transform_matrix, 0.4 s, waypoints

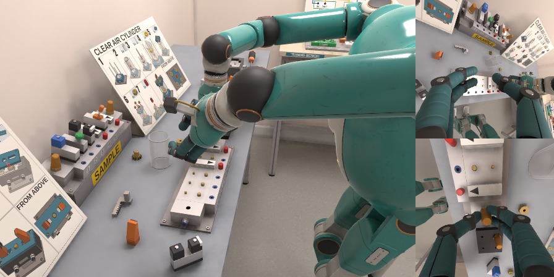R 463 62 925, 2 -1 -100, 100 0 2, 9, tips 0 -13 146, 12 11 147, -12 14 147. L 463 361 1087, 59 -49 -65, -2 -81 59, 26, tips 0 22 145, 12 -21 146, -12 -20 146. Base. Camera 293 911 1438, 18 -83 -53, -98 -21 0
right matrix: 0.003 1.000 0.023 0.463 1.000 -0.003 -0.005 0.062 -0.005 0.023 -1.000 0.925; gripper: 0.009; thumb: 0.000 -0.013 0.146; index: 0.012 0.011 0.147; middle: -0.012 0.014 0.147
left matrix: 0.810 -0.020 0.586 0.463 0.334 -0.805 -0.490 0.361 0.482 0.593 -0.645 1.087; gripper: 0.026; thumb: 0.000 0.022 0.145; index: 0.012 -0.021 0.146; middle: -0.012 -0.020 0.146
base: 0.000 0.000 0.000

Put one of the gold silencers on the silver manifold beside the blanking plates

right matrix: 0.009 1.000 0.018 0.462 1.000 -0.009 0.001 0.061 0.001 0.018 -1.000 0.922; gripper: 0.000; thumb: 0.000 -0.003 0.141; index: 0.012 0.003 0.144; middle: -0.012 0.003 0.143
left matrix: 0.812 -0.020 0.583 0.463 0.332 -0.805 -0.491 0.361 0.479 0.593 -0.647 1.087; gripper: 0.025; index: 0.012 -0.020 0.146; middle: -0.012 -0.021 0.146
